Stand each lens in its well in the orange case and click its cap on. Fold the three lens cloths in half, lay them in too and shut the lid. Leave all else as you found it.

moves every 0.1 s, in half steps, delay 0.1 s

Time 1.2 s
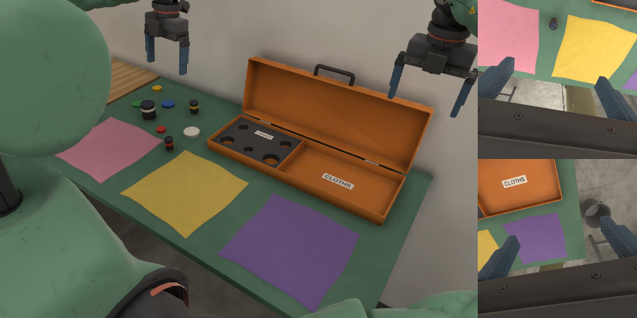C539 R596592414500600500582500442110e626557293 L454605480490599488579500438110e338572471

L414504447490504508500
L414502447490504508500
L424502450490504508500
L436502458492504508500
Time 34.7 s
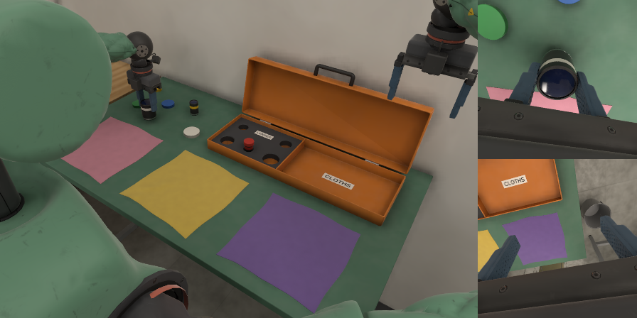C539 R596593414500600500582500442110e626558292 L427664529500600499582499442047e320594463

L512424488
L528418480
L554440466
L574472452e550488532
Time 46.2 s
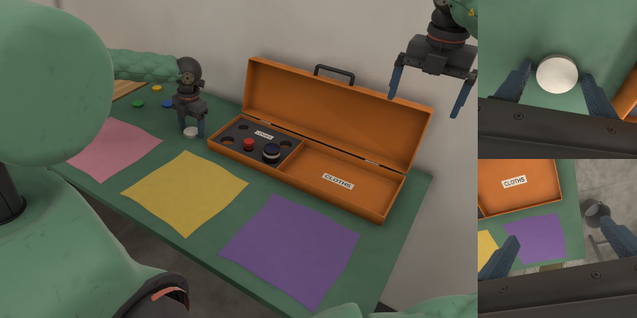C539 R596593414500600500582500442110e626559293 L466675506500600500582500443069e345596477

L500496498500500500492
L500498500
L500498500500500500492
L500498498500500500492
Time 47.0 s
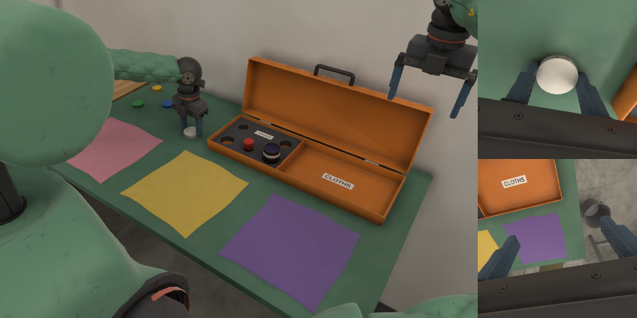C539 R596593414500600500582500442110e626559293 L466675506500600500582500443052e345596477

L500488498
L500478498500500500492
L500460498
L500442496
L502420496
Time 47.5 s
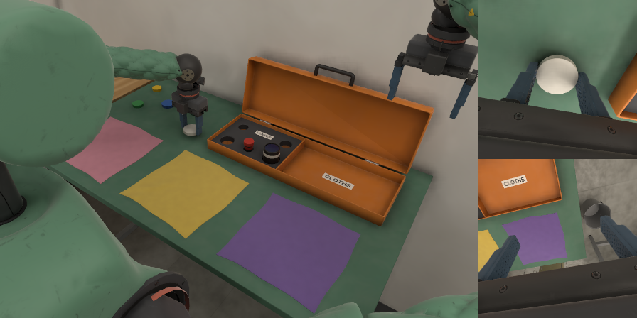C539 R596593414500600500582500442110e626559293 L466671506500600500582500443052e345595477

L506408492e512472504
L528416480e528466510
L552432464502502500500
L574462450
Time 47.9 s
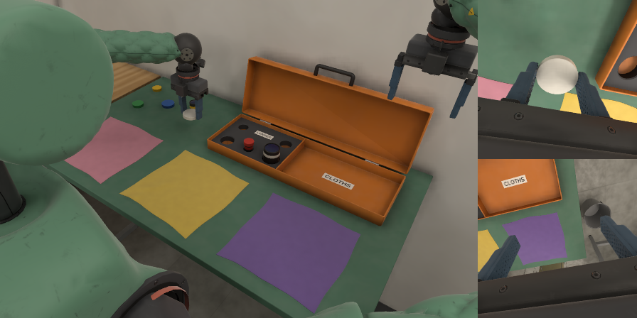C539 R596593414500600500582500442110e626558292 L468655505500600500582500443052e345589476

L582482447500500500500
L586496443
L584498443e590498525
L582498443e588492521
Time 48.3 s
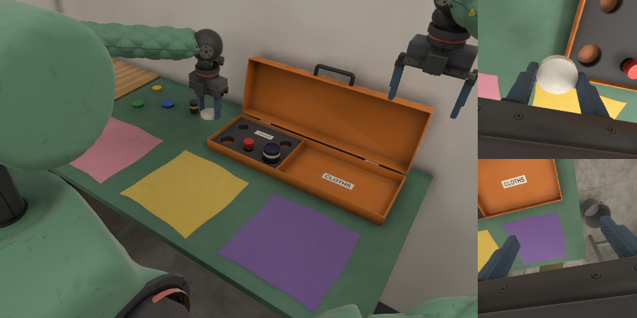C539 R596593414500600500582500442110e626559293 L485650495500600500582500442052e359587481

L584496443
L584500443
L586496441
L584498443e598502511
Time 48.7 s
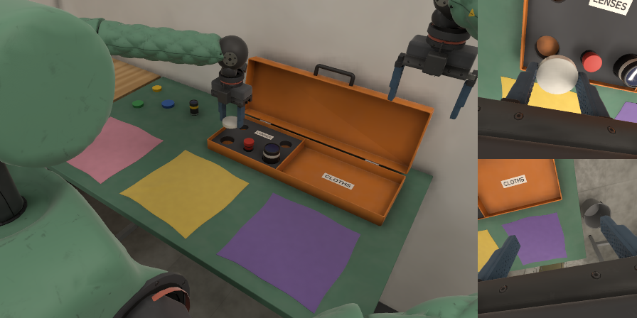C539 R596593414500600500582500442110e626559292 L502650484500600500582500442052e376586485

L582496443e598498507
L584496443e600498503
L578502446e598504499
L564514458
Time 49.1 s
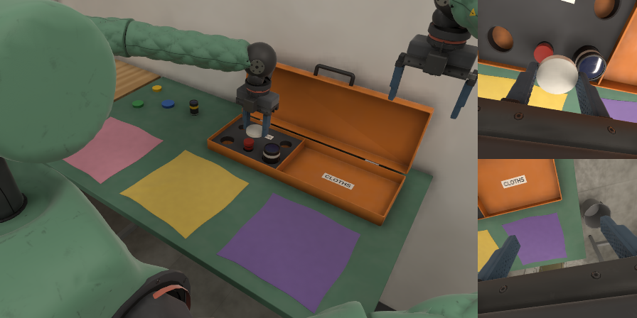C539 R596593414500600500582500442110e626558292 L519651472500600500582500442052e394584486

L538526474
L516530488
L504520496
L498510500
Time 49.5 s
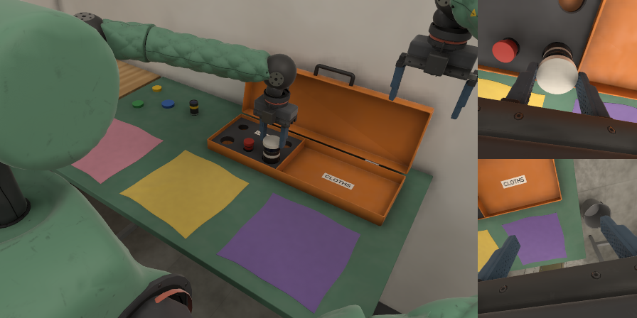C539 R597593414500600500582500442110e626559293 L529655466500600500582500442052e405586486

hold
hold
hold
hold
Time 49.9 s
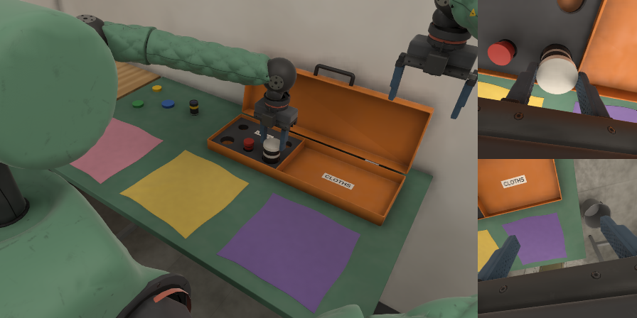C539 R596593414500600500582500442110e626559292 L529657466500600500582500442052e405587486

hold
L494498500
L494498500
hold
L496496500
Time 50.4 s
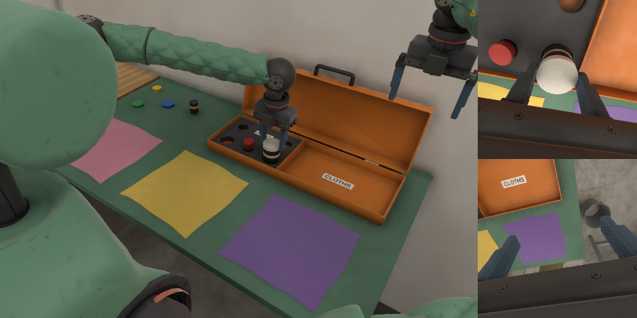C539 R596593414500600500582500442110e626559292 L529657466500600500582500442052e405588486

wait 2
L498498500
L498500500
L500502500
L500502500
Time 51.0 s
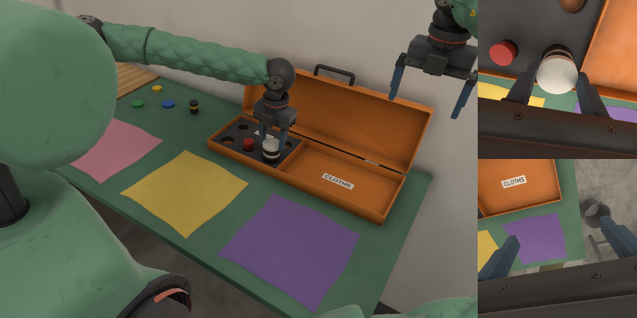C539 R596593414500600500582500442110e626559292 L529657466500600500582500442052e405588486

L498502500
L498504500
L498504500
L498506500
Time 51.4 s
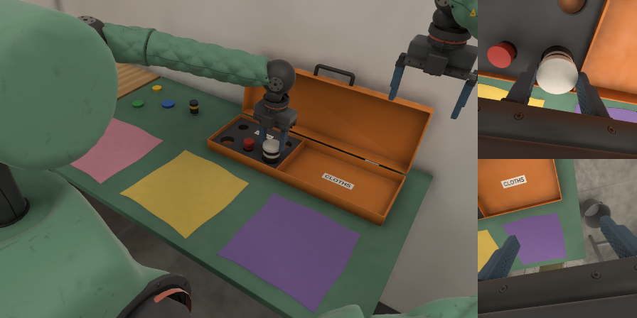C539 R596593414500600500582500442110e626559292 L529659467500600500582500442052e405588486

L498504500
L498506498
L498504498
L496504500
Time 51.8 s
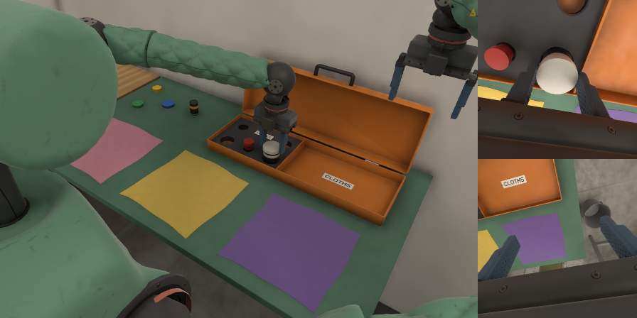C539 R596593414500600500582500442110e626559292 L529660467500600500582500442052e405589487

L496504500
L496506500
L498510500
L498512500
L498514500
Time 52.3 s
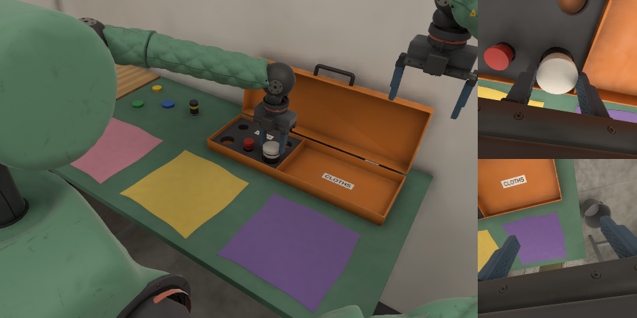C539 R596593414500600500582500442110e626559293 L529660467500600500582500442052e405590487

L496516500
L496518500
L496520500
L496520500
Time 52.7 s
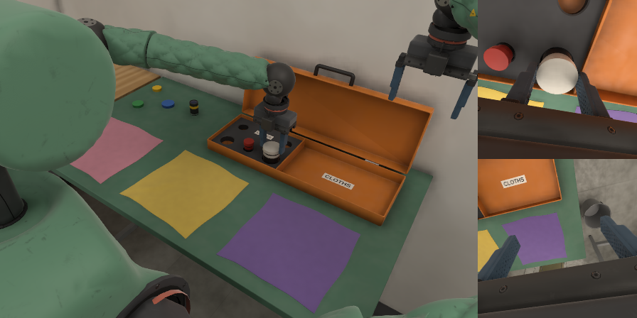C539 R596593414500600500582500442110e626559293 L529661467500600500582500442052e405590487

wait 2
L496516500
L496512500
L496508500
L496504500
L496500500e508502500
L496496500e508500500
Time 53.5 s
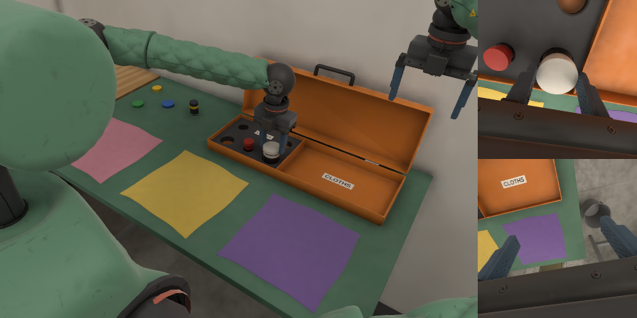C539 R597593414500600500582500442110e626559293 L529661467500600500582500442052e405590487

L496492498e508500500
L498488498e508502500
L498488498e508502500
Le508504500
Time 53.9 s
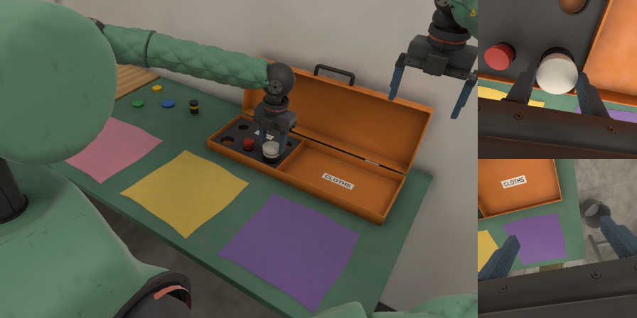C539 R597593414500600500582500442110e626558292 L529660467500600500582500442052e405589487

hold
L498496500
hold
L498498500
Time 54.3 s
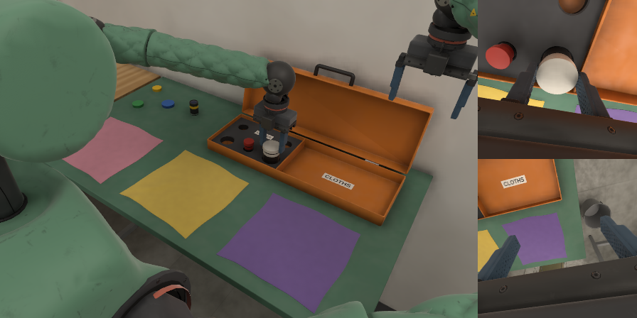C539 R596593414500600500582500442110e626558292 L529659467500600500582500442052e405588487

L498500498500498500500
L498502498
L498502500500500500519
hold
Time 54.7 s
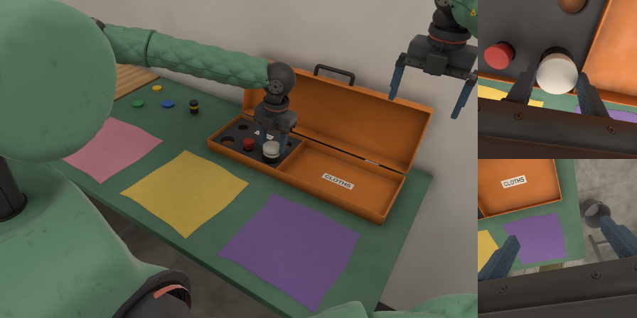C539 R596593414500600500582500442110e626558292 L529660466500600500582500443052e405589487

hold
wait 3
L496490498
L496478498
L494460500
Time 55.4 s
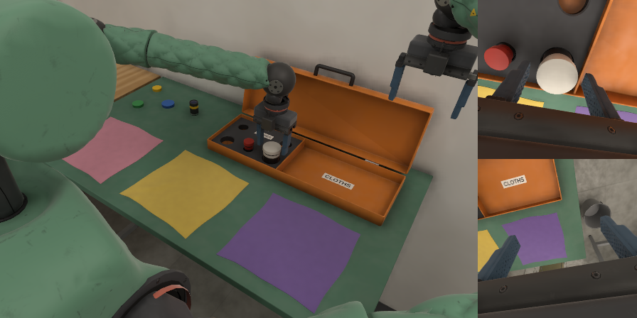C539 R597593414500600500582500442110e626558292 L529660467500600500582500443071e405589487

L488448502
L460450504
L430460508e440484500
L406476513
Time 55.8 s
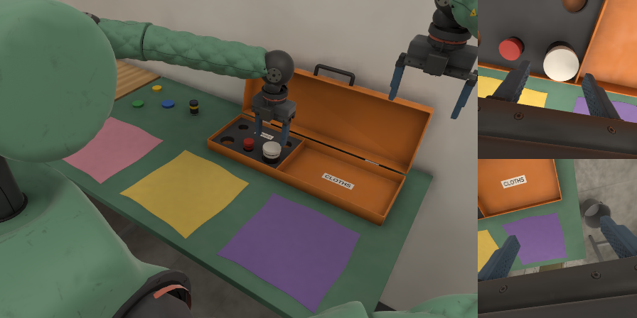C539 R597593414500600500582500442110e626558292 L526651467500600500582500443071e401585487

L400490513
L396498513
L400500513e410506491
L400498513
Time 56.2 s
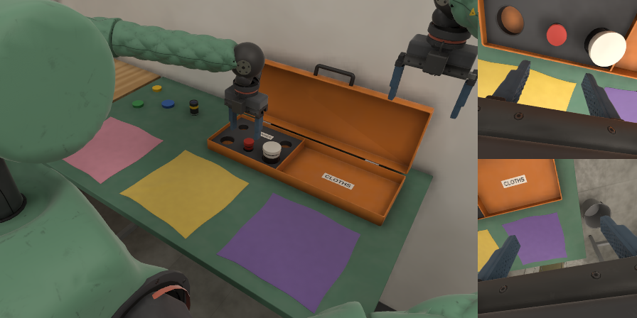C539 R596593414500600500582500442110e626558292 L507649469500600500582500442071e382585486

L400496513500500500497
L398498513
L400498513
L400500513e410510473
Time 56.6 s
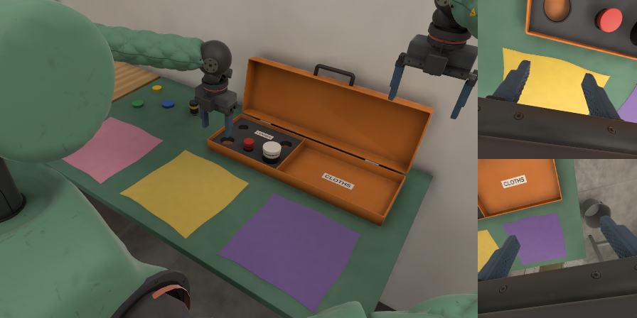C539 R596593414500600500582500442110e626558292 L487649472501600500582500443071e360586482

L402498511e414508469
L398498511e410508463
L400500511e410512459
L402496513
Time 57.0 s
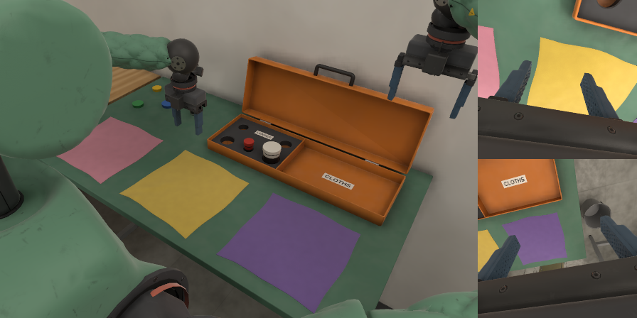C539 R596593414500600500582500442110e626558292 L466649475500600500582500443068e339587474

L402496513
L400496513
L402498511500500502497
L402498511
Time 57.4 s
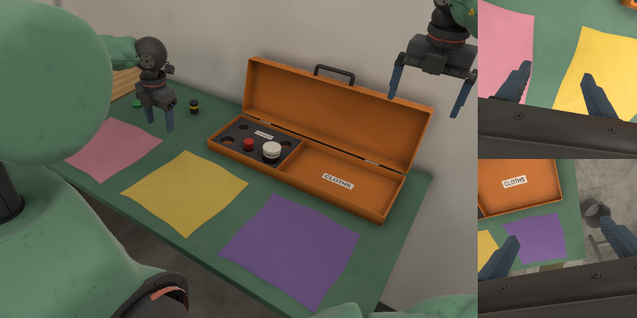C539 R596593414500600500582500442110e626558293 L446649477501600500582500443068e320590463

L402496511e426508440
L402496511500500500500
L404496511
L400500513
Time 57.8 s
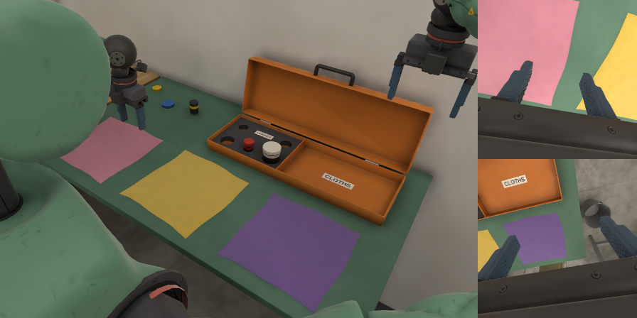C539 R596593414500600500582500442110e626558293 L426649480500600500582500442065e303593449

L402496513
L404496511
L400496511
L400496511
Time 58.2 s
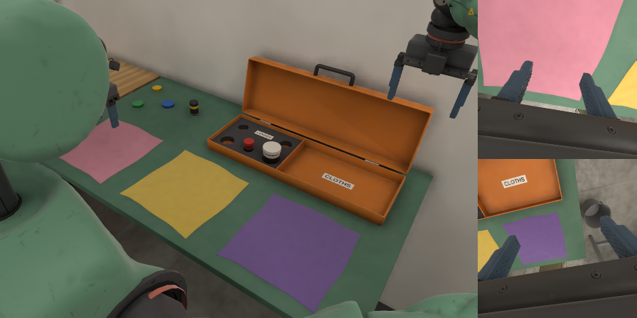C539 R596593414500600500582500442110e626558293 L405649482501600500582499442065e289596433

L400498511e460518432
L402498511
L402496513
L402496513
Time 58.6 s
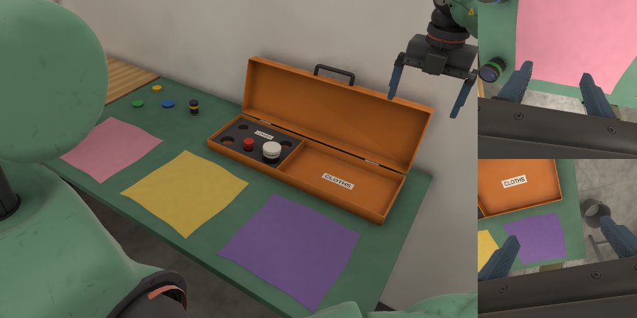C539 R596593414500600500582500442110e626558293 L385649485501600500582499442065e278600417

L404498511500500500497
L402502511e476516442
L408512509
L430540506
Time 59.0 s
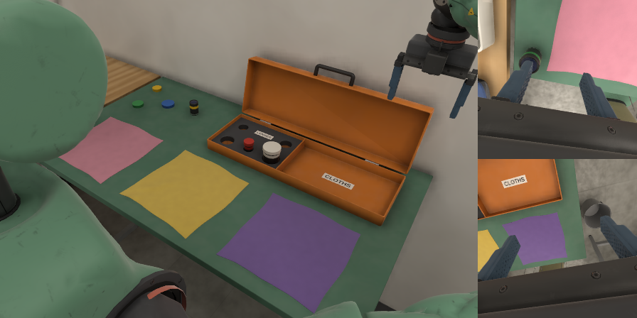C539 R596593414500600500582500442110e626558293 L365650488501600499582499442063e271602402

L458568504
L482572500e500498500
L496560498e504500510
L502540498
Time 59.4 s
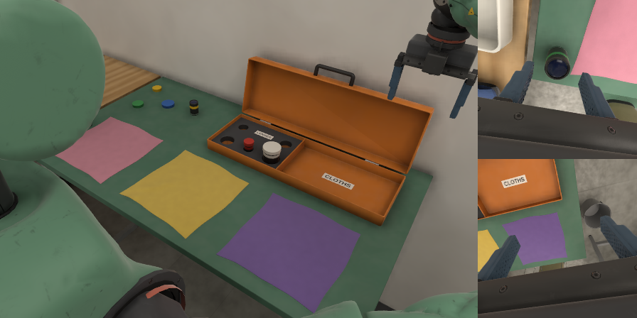C539 R596593414500600500582500442110e626558293 L354661489501600499582499442062e269602395

L502522498
L500508496
L500502496
hold
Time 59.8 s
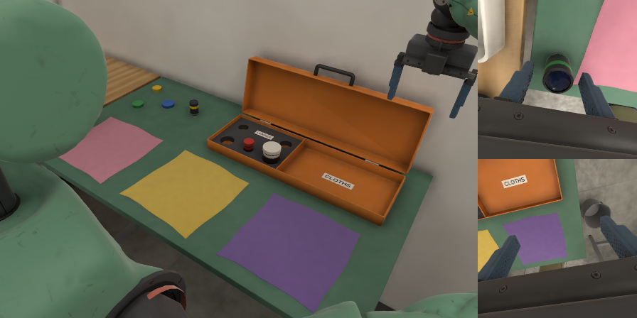C539 R596593414500600500582500442110e626558293 L354668489501600500582499442062e269602396

hold
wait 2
L502496496
L504494496
L504494496
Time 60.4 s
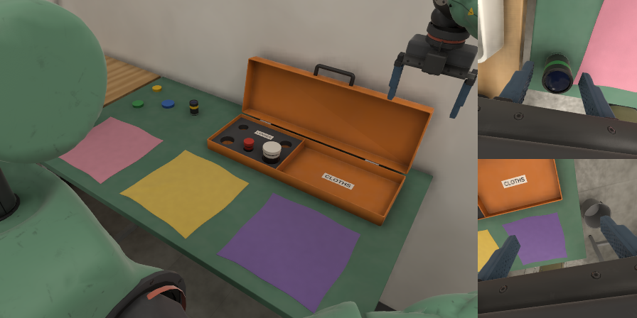C539 R596593414500600500582500442110e626558293 L354668489501600500582499442062e269602396

hold
hold
L500498500500498502495
L500498504
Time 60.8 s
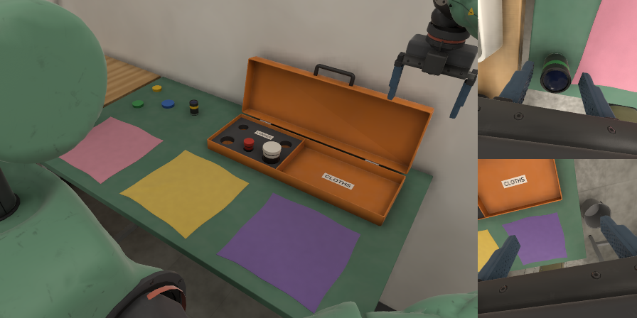C539 R596593414500600500582500442110e626558293 L355668489501600500582499443062e269602396

L500496502500500502495
L500496500500500500495
hold
L500496498502500500495
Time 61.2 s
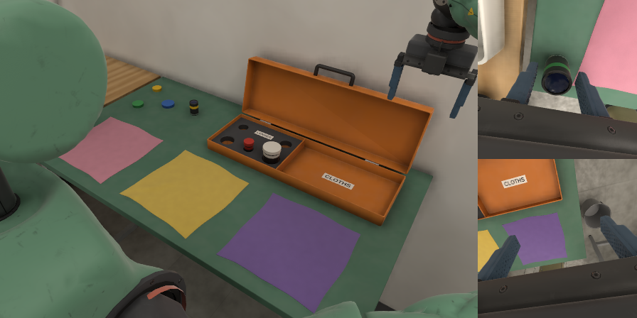C539 R596593414500600500582500442110e626558293 L355668489500600499582500443052e270602397

hold
L500496498500500500495
hold
L500496498500500500495
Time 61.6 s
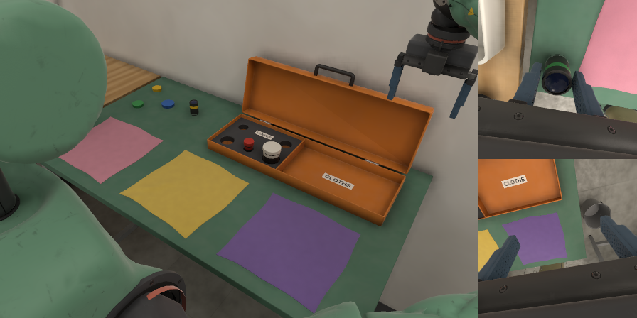C539 R596593414500600500582500442110e626558293 L355668489500600500582500443042e269602397

hold
L500496496500500500495
hold
hold
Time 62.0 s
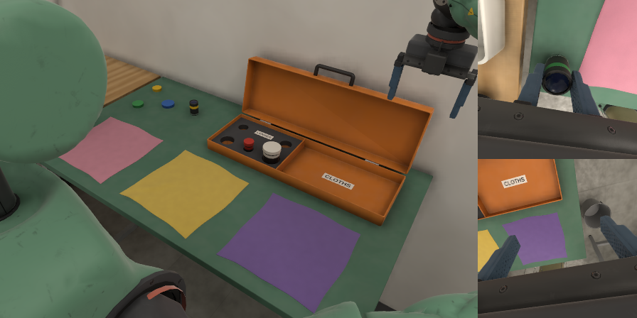C539 R596593414500600500582500442110e626558293 L355668489500600500582500443035e269602397

L500490498
L500482498500500500495
L502466498
L502448498e500506504
L504424498e502506508
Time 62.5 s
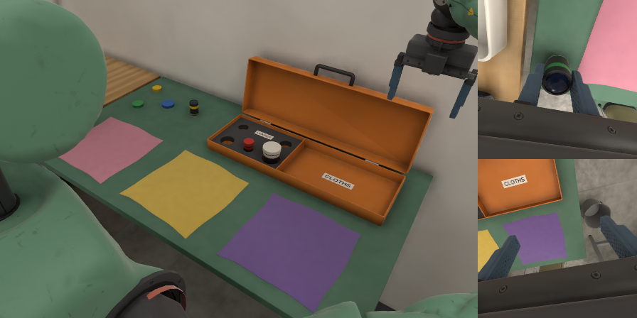C539 R596593414500600500582500442110e626558293 L355665489500600499582500443035e269602396

L510408498e506502518
L538422496500502500500e512496536
L570450496e522492560
L594474495e532488578
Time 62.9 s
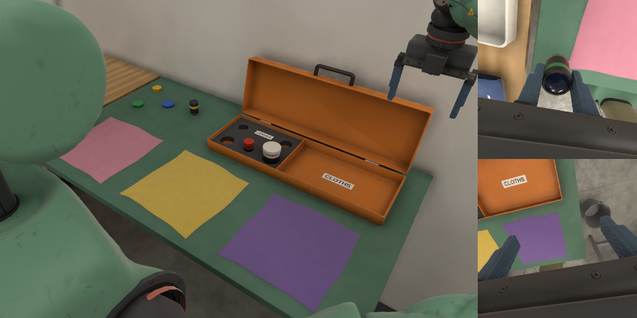C539 R596593414500600500582500442110e626558293 L358650489500600500582500443035e270603398

L602492495500500500500
L604494495
L600498493
L604496491
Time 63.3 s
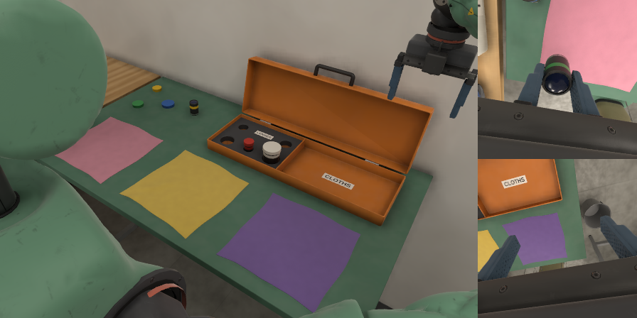C539 R596593414500600500582500442110e626558293 L377647489500600500582500443035e276600413

L604496493
L602494493
L602496493
L602496493
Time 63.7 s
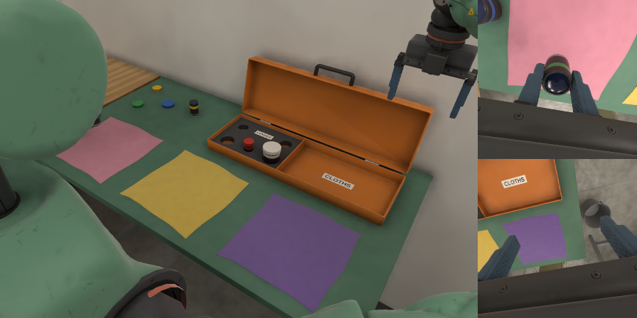C539 R596593414500600500582500442110e626558293 L398647488500600500582500442035e287596430

L604496495
L602494495
L600496493
L602496493
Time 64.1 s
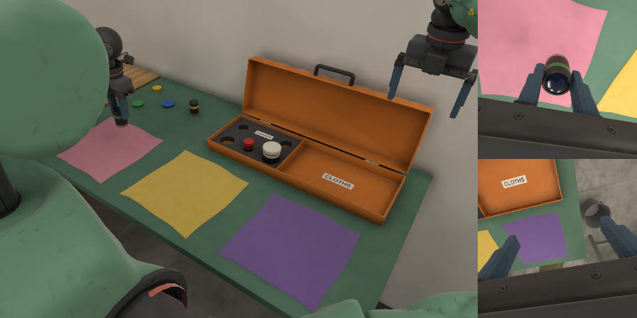C539 R596593414500600500582500442110e626558293 L419647488500600500582500443035e300593446

L604496493e590484575
L602494493e594482571
L602494493e598480567
L600496493
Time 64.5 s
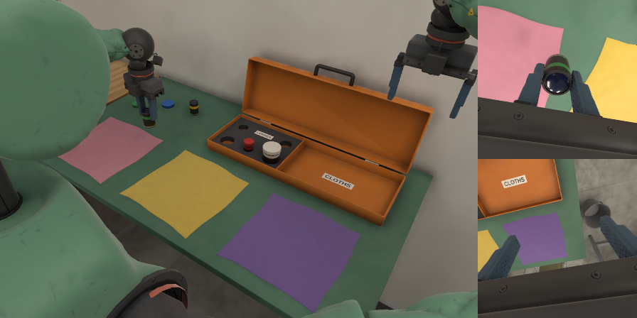C539 R596593414500600500582500442110e626558293 L440647487500600500582500442035e317590461

L604496493
L602496495
L602496495
L604496493
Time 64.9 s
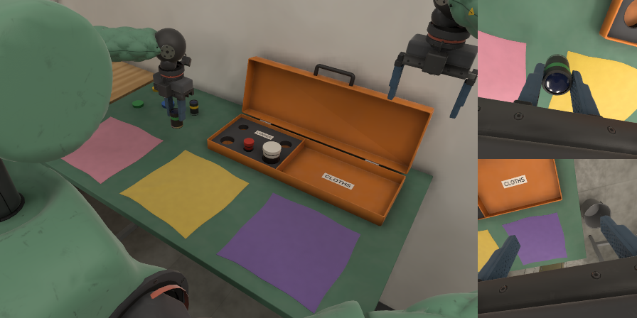C539 R596593414500600500582500442110e626558293 L461647487500600500582500443035e336587472

L604496493e608488541
L602496493
L602494493
L600494493
